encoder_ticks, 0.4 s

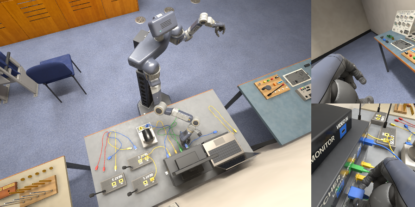R joints 38 45 -51 57 -12 -97 141, 545 -481 126, 37 -32 -87, -65 -76 0, 8, tips 16 29 124, 16 60 126, 7 45 63, -10 43 56, -22 42 51. L joints 79 60 -31 120 40 -102 43, 413 471 474, 47 2 -88, -61 -72 -34, 14, tips 15 -27 124, 15 -67 125, 6 -43 74, -10 -40 66, -22 -39 60. Torso joints 709. Base. Camera 438 -821 1477, -20 38 -90, 89 47 0
2478,2556,1470,2697,1907,947,3656,8,16,29,124,16,60,126,7,45,63,-10,43,56,-22,42,51,2952,2734,1694,3419,2503,891,2540,14,15,-27,124,15,-67,125,6,-43,74,-10,-40,66,-22,-39,60,709,0,0,2048

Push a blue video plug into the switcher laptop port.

2462,2578,1478,2655,1914,961,3657,0,17,40,121,17,50,123,7,45,63,-10,44,56,-22,42,51,2953,2734,1695,3419,2504,891,2539,14,14,-27,125,15,-67,125,7,-44,74,-10,-40,66,-21,-40,59,709,0,0,2048
